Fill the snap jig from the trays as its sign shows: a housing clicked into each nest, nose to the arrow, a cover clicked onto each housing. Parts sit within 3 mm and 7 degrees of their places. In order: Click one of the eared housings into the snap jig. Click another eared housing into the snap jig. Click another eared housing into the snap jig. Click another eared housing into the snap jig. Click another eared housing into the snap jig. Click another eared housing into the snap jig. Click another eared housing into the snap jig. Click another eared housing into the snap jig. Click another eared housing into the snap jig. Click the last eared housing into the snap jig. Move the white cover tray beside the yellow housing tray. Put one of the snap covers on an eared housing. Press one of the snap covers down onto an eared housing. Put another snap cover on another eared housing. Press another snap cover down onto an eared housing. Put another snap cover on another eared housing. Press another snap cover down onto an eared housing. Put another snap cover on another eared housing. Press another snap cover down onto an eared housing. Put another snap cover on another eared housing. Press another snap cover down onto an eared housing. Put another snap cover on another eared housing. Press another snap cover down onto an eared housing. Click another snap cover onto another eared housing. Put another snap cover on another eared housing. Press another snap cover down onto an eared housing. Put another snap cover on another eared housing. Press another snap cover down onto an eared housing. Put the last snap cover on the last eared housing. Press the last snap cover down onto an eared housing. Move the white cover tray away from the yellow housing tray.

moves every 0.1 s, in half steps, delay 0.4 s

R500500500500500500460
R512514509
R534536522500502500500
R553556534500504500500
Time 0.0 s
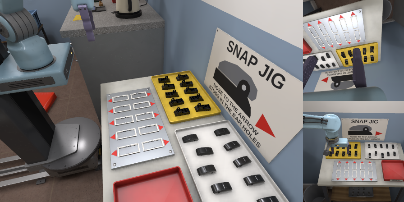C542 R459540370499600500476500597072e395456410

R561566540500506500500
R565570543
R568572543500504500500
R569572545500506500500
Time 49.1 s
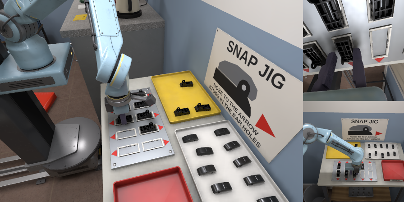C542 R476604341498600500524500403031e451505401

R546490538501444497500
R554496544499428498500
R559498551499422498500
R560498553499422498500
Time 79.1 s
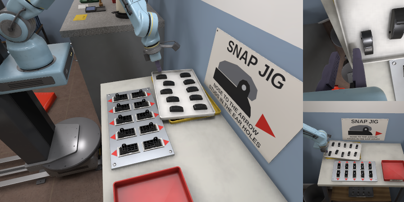C542 R508598408523597503512500401026e446493442

R501500495500500504500
hold
hold
hold
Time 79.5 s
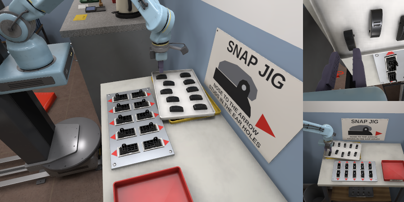C542 R509595401501600500511500401026e451501441

hold
R501500502
hold
R501500502
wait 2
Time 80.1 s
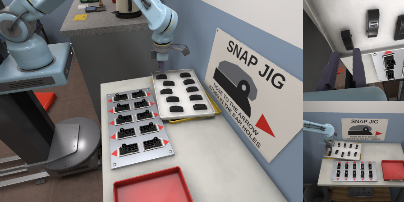C542 R509595400499600500511500401026e452502441

R499514498500502500500
R496528498
R496536498500502500500
R499532498499502498500
R500526500
R501516502500500500474
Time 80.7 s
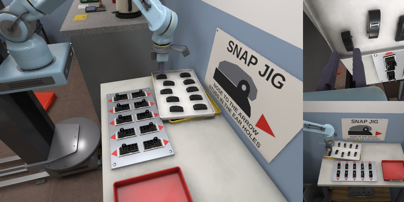C542 R509597400499600500510500401026e452503441

R499508503
R500502504
hold
hold
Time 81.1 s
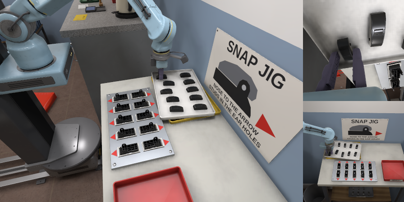C542 R509603400500600499509499400026e454506441

hold
hold
hold
R495484496
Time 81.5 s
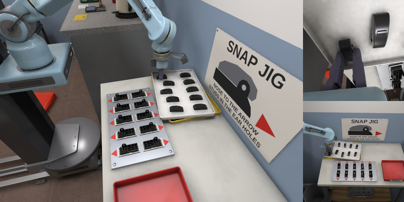C542 R509603400499600500509500400016e454507441

R489468490503498501500
R472468468508494502500
R453480444514492503500
R441490433516490504500
R435496430516488504500
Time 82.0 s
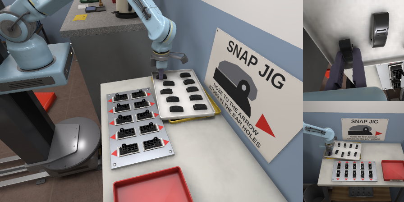C542 R508602400499600499509500400015e454506441

R435500430518488503500
R438504432517488501500
R452508447513490502500
R470512465508494502500
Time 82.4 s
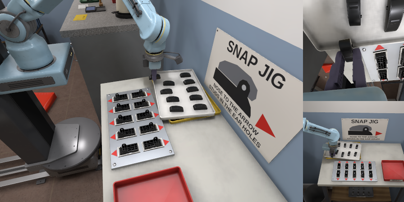C542 R499597390497600508515508401015e451499430

R486508485
hold
R500500500500500500500
hold
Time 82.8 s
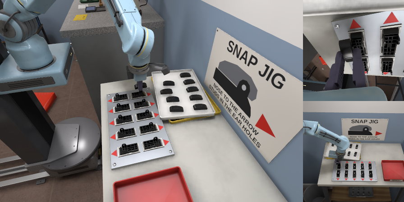C542 R487598376495598520523520405015e448496414

hold
hold
R503508501
R503514501
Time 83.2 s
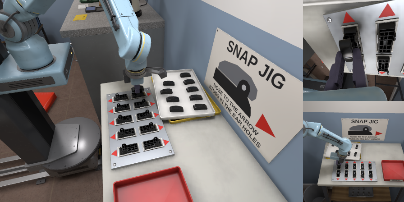C542 R485599374494598521524522405015e448496412

R502512496
R502504492
R501502495489500497500
R502504496474500492500
R501508497471500490500
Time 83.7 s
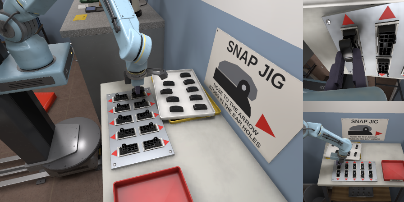C542 R485601374494598521524522405015e449497411

R499508498475500489500
R499506498484500493500
hold
hold
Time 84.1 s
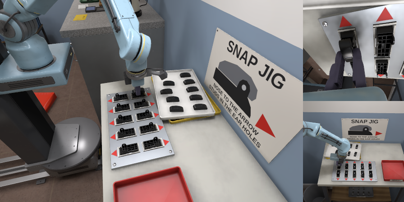C542 R486602374496599513525514404015e449497415

R500500500500500500511
hold
hold
hold
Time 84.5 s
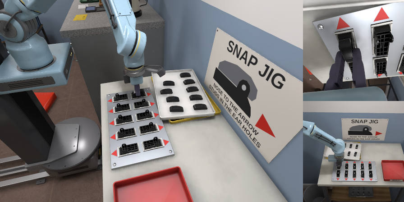C542 R485603374501600501525500403015e449495421

R500498500
R501484497
R503470498
R514478520499500503500
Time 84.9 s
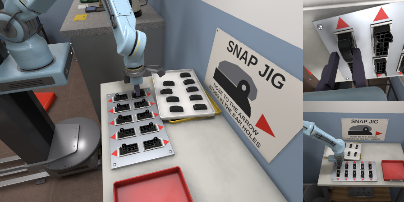C542 R485603374502600501525500403027e449495421

R524498539499500505500
R516512527
R500516504
R494518494
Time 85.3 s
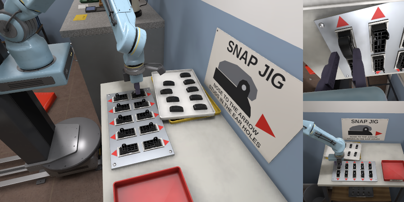C542 R486599373502600501525500403027e448494421

R493526497
R493526497
hold
hold
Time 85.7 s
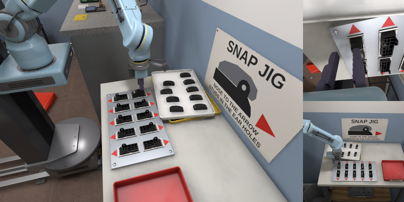C542 R489600378499600500525500403027e449495426

R496504498501500502500
R504484500500500500500
R530478496500506500500
R560482492500512500500
R581490487500516500500
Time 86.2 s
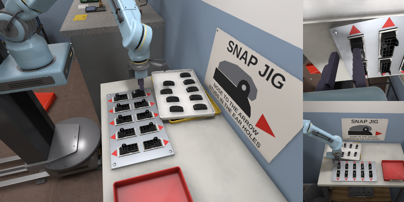C542 R489600379500600500526500403027e449495426

R584490485500518500500
R574490488501516502500
R559494490501512502500
R534496494
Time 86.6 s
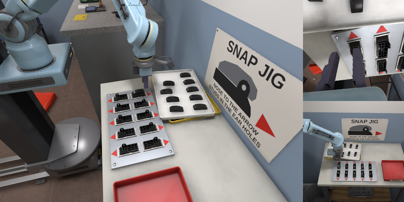C542 R495597378500600500521500402027e450498426

R511500498499502498500
hold
hold
R500514500
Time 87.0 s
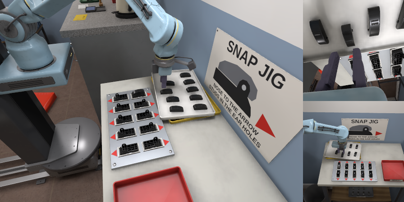C542 R511595375499600500510500400027e456508423

R499526498
R498534497
R497534499500502500500
R498526501
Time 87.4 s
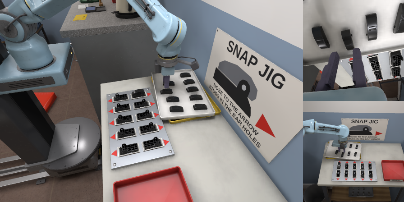C542 R513595375499600500509500400027e456509423

R500518500500500500473
R500508500500500500500
R499502503
hold
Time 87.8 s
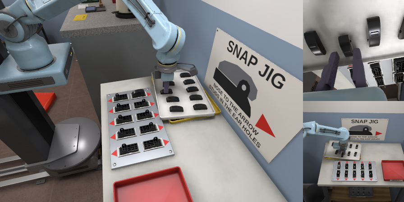C542 R512601375499600500508500400027e458513423

hold
hold
R492480495503498501500
R481462488505496501500
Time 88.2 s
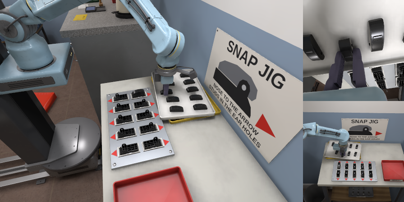C542 R512604375499600500508500400016e458514423

R456464473511492503500
R433480458516486504500
R421492450521484504500
R421500450523484503500
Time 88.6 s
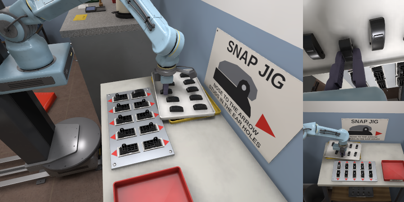C542 R512602375499600500509500400015e458513423

R437510461518488503500
R455516471514492503500
R476512487508494502500
hold
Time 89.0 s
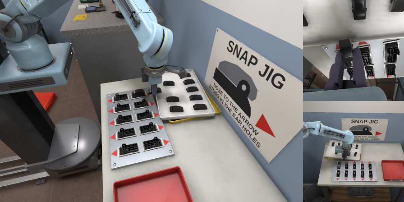C542 R499597367496599511517512402015e453504413

hold
hold
R502510499
R503516498
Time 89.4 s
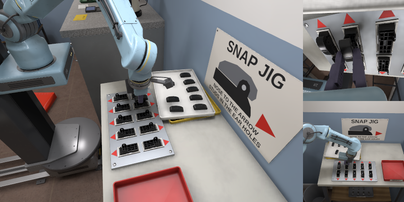C542 R488599360494597522524523406015e450503402

R504512495
R503504493497500499500
R500504496486500497500
R501506497474502495500
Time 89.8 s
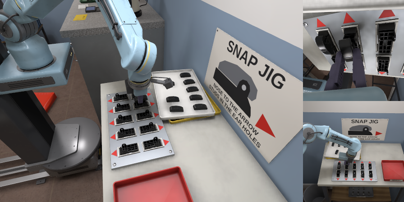C542 R488600360494597522524523406015e451503402

R501508497469502491500
R499508498474500488500
R499506498486500492500
hold
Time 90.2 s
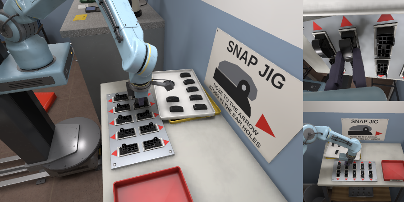C542 R489601360495598519525519405015e451504403

hold
R500500500
hold
hold
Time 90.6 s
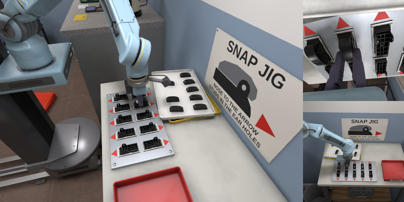C542 R489603360501600501525501403015e451501412

hold
R500500500500500500511
hold
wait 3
R501488497
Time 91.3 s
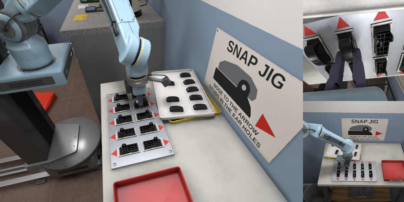C542 R489603360501600501525500403018e451501412

R502472496
R513476513498500501500
R524494537499500505500
R521510534499500505500
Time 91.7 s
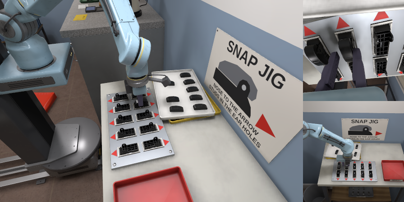C542 R489602360501600501525501403027e451501412

R505516509
R494520494
R495526496
R492528495
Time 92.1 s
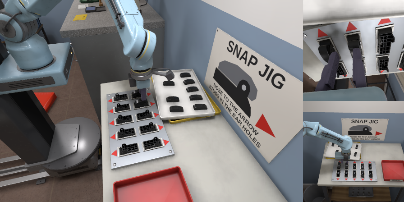C542 R492599364499600500525500403027e451500416

hold
hold
R496504498
R506486499500502500500
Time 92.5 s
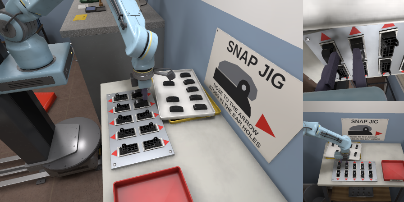C542 R493600365500600499525499403027e452501417

R536478497499506498500
R566480498500512500500
R590490495501518502500
R596492494500520500500
R587490494500518500500
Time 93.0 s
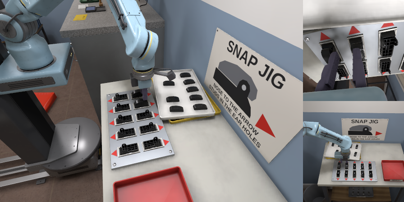C542 R493599364499600499524500403027e452501417

R570492496500514500500
R538496498
hold
hold
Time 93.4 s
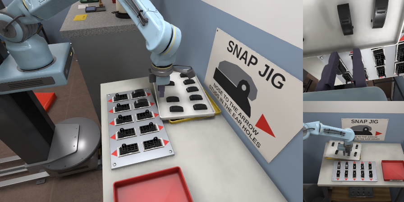C542 R510596364499600499513499401027e457511416

hold
hold
R502500499500502500500
R501500497
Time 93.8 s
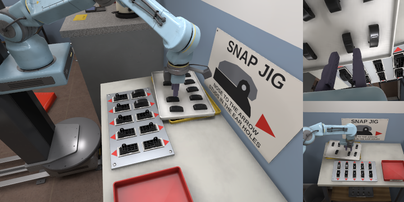C542 R520595363499600499506499400027e459519412

R501500497500500500500
hold
hold
hold
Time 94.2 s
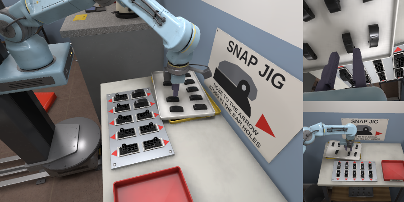C542 R520595363499600499506499400027e459519412

R500514500
R500528500
R500536500
R500532500
R500526500
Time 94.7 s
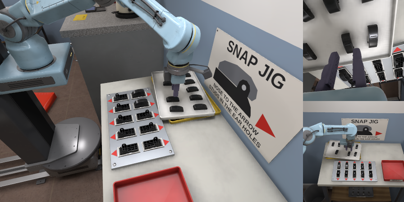C542 R520595363499600499506499400027e459519412

R500518500500500500473
R500508504
hold
R500498504
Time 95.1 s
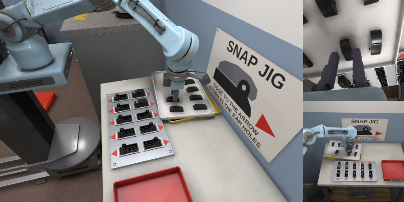C542 R520601363499600499506499400027e460523412

hold
hold
hold
R491482501502498499500
